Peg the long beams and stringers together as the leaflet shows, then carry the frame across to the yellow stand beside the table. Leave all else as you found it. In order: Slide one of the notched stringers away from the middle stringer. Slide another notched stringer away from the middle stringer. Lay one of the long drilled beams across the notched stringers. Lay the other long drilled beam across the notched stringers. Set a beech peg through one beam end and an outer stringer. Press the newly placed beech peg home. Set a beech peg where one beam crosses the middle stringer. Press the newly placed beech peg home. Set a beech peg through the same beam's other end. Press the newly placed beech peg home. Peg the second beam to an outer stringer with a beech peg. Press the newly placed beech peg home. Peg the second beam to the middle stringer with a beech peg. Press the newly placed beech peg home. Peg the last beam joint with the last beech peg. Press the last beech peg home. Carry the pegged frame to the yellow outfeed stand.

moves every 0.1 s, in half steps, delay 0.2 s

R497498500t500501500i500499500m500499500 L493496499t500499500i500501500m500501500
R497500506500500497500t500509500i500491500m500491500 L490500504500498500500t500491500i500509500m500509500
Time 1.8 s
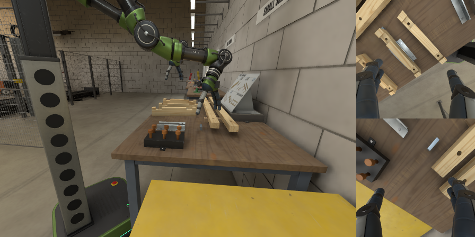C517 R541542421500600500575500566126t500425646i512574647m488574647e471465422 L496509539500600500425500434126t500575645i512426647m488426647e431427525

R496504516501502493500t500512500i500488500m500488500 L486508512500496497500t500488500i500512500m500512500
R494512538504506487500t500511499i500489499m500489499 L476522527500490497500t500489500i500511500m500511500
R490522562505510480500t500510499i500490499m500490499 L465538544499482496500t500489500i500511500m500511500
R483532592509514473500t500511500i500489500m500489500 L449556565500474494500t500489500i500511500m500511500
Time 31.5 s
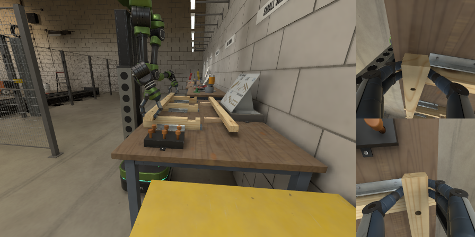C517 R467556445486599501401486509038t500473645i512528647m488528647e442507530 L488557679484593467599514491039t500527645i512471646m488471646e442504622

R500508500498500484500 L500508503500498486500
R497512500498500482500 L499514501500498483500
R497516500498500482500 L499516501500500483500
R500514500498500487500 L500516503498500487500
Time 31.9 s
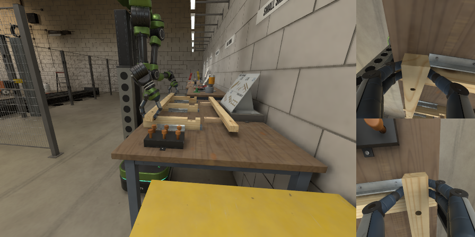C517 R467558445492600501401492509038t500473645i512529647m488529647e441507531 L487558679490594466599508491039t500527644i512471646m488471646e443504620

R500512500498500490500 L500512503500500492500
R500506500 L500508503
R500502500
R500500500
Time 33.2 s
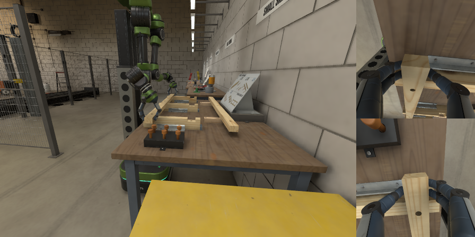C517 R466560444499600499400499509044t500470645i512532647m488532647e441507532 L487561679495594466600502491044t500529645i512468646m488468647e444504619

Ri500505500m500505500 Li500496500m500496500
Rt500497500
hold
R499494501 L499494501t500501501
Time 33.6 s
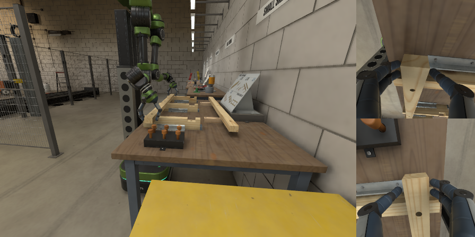C517 R466560444499600500400499509059t500461646i512538647m488538647e441507532 L487561679496594465600501491059t500538645i512462647m488462647e444504619

R499482501 L499484501
R501466501 L501466501
R503448500 L503446500
R520442500499500501500 L520434497501500501500
R547444495496500501500 L545434494
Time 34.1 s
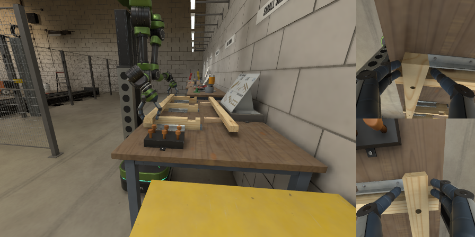C517 R467557445499600499400499509060t500461645i512538647m488538647e441507532 L487558679496594466600501491060t500539646i512462647m488462647e444504619

R580460492493500504500 L582446490504500501500
R614474488489500506500 L614460488506500500500
R637488485486500506500 L638474483506500500500
R651494485482498505500 L651486482506500500500
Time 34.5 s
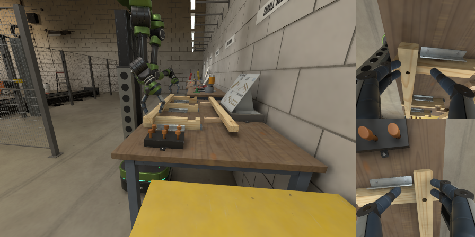C517 R475548443497600497400497509060t500461645i512538647m488538647e442507529 L496547678495594468600502491060t500539646i512462647m488462647e441505624

R654498485480498503500 L655494480507498498500
R655498486482498502500 L657498479507498498500
R654498485482500502500 L655498480506498497500
R655498483482500499500 L655498480507500496500
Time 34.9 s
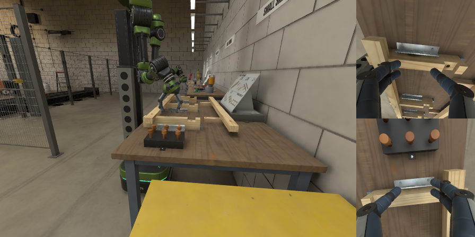C517 R501548440493599487401494509060t500461645i512538647m488538647e447506522 L522545674494596472600504491060t500539646i512462647m488462647e446507637

R655500483482498499500 L655500480507500496500
R654500482480498498500 L655500480508500497500
R652498483480498498500 L655500480507498496500
R652498483482500496500 L655498480507498496500
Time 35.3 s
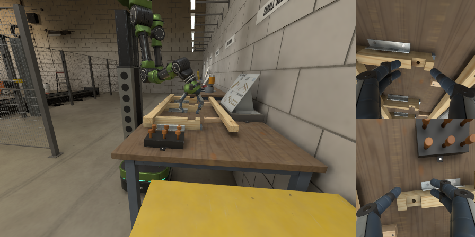C517 R528548436492597477401494509060t500461645i512538647m488538647e459504513 L548545671494597475600504491060t500539646i512462647m488462647e462506647

R652498483482498496500 L652502480507498496500
R650500483481498493500 L651506482507500496500
R637506485483498492500 L635518483507500496500
R617514488484500493500 L614528488506500494500
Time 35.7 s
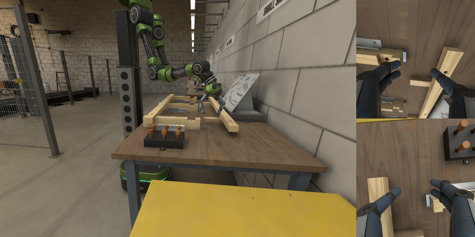C517 R554548433493594466401495509060t500461645i512538647m488538647e475497506 L575545667495598479600503492060t500539646i512462647m488462647e482501652

R586522491489500495500 L580536492
R551526493 L545536496
R521522495 L518528501503498497500
L503516503
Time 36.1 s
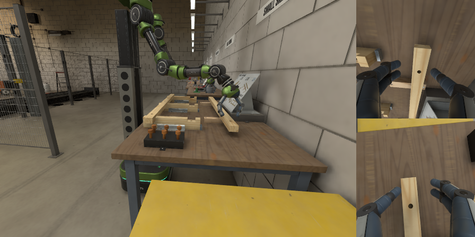C517 R574550430495591459400499509060t500461645i512538647m488538647e487490502 L594550664497598482600501491060t500539646i512462647m488462647e495496653

hold
hold
hold
hold
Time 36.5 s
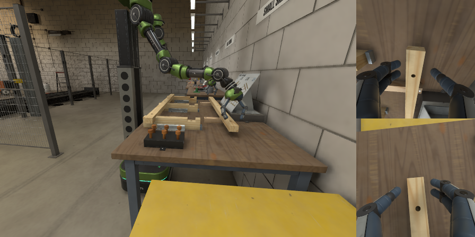C517 R576553430496591458400500509060t500461645i512538647m488538647e488489501 L596553664498599483600501492060t500539646i512462647m488462647e495496653

R499504501 L497504503
R499512501499498499500 L496512501499502499500
R499526501 L494528503
R499540501 L496540501
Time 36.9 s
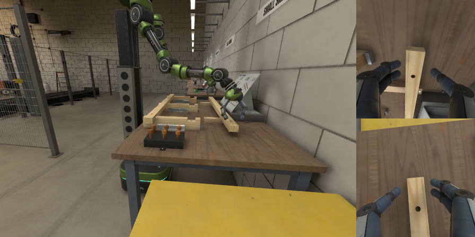C517 R576554430496591458400500509060t500461645i512538647m488538647e488489501 L596554664498599483600500492060t500539646i512462647m488462647e495496653

R499546501 L497548503
R499546501 L499548501
R499536501 L499540501
R499526501 L497528500
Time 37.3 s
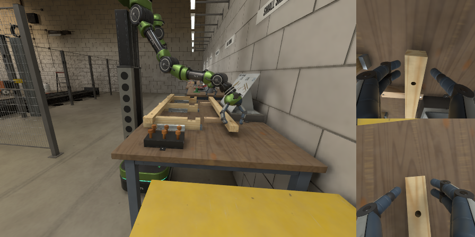C517 R576561430497590457400500508060t500461645i512538647m488538647e490487500 L595561664498598482600500491060t500539646i512462647m488462647e496495653

hold
hold
L497500500
hold
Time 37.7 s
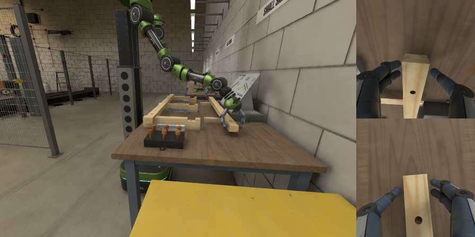C517 R576565430497590457400500508060t500461645i512538647m488538647e491486500 L595565664498598482600500491060t500539646i512462647m488462647e496495654

hold
Rt500505500i500495499m500495499 Lt500495500i500505500m500505500
hold
Rt500505500i500495500m500495500 Lt500495500i500505500m500505500
Rt500505500i500495500m500495500 Lt500495500i500505500m500505500
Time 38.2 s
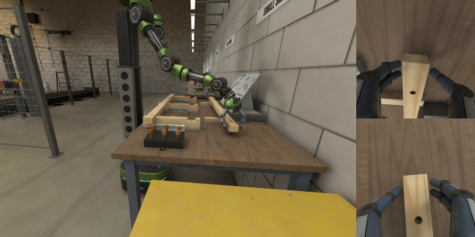C517 R576565430497590457400500508053t500465645i512535646m488535646e491486500 L595565664498598482600500491054t500536646i512465647m488465647e496495653

Rt500505500i500495500m500495500 Lt500494500i500505500m500505500
Rt500505500i500495500m500495500 Lt500494500i500505500m500505500
Rt500505500i500499500m500495500 Lt500494500i500501500m500505500
Rt500501500m500500501 Lt500498500m500501500
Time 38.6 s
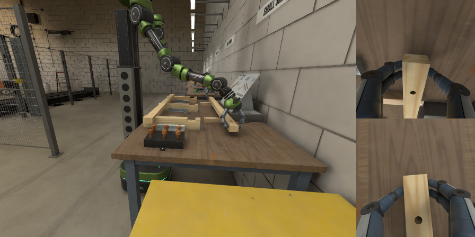C517 R576565430497590458400500508043t500470645i512530647m488530646e491486500 L595565664498598482600500491043t500530646i512470647m488470647e496495653

Rt500510497i500492498m500493498 Lt500489496i500509498m500508498
Rt500520493i500483496m500484496 Lt500479492i500517495m500517495
Rt500527489i500477493m500477493 Lt500472488i500523493m500523493
hold
R497492500i500477493m500477493 L497492500m500523493
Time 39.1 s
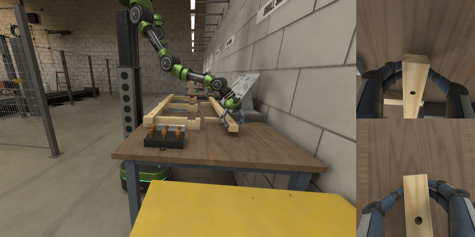C517 R576565430497590458400500508039t500473644i512529646m488529646e491486499 L595565664498598482600500491039t500527645i512471646m488471646e496495654

R496482501 L497482500t500474490i500523493
R494464503 L496462501
R489440503500500500500 L489440503
R475430506 L475428506
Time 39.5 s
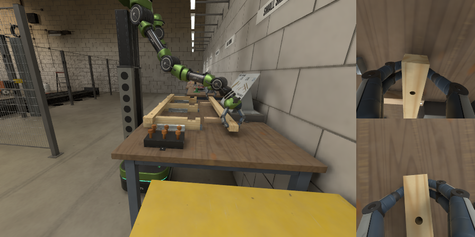C517 R576563430497590458400500508039t500473644i512529646m488529646e490487500 L595563664498598483600500491039t500526645i512471646m488471646e496495653

R452432509500500503500 L453432508500500503500
R424452513500500506500 L427450513500500506500
R397474517500500508500 L403474517500500508500
R379490522500500508500 L383492520500500508500
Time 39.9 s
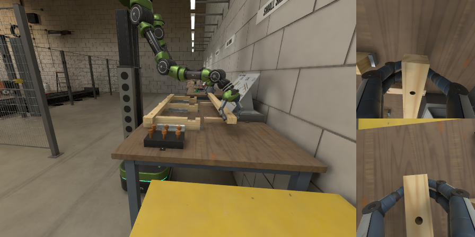C517 R569553431496591458400499508039t500473644i512529646m488529646e482493504 L589553666497598483600501491039t500526645i512471646m488471646e489498653

R369500523500500508500 L372500523500500508500
R363502524499500510500 L366502524500500508500
R363504524500500511500 L366504524499500510500
R370502522 L374504521500500511500
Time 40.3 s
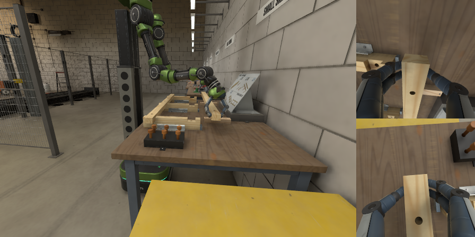C517 R548552435492590458400494508039t500473644i512529646m488529646e466502513 L568552669493598483599505491039t500526645i512471646m488471646e474504650

R387502519500500508500 L389504517
R410502516500500508500 L413502516502500507500
R438502512 L437502511500500506500
R462500508 L463500506
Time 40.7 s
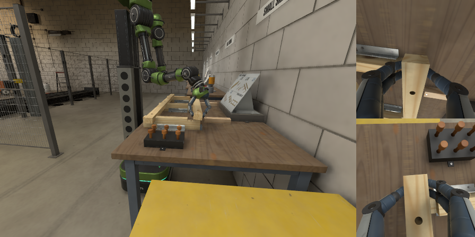C517 R528553439487590458401490508039t500473644i512529646m488529646e453506521 L549553673489598483599510491039t500526645i512471646m488471646e461506646

hold
hold
hold
L497498500
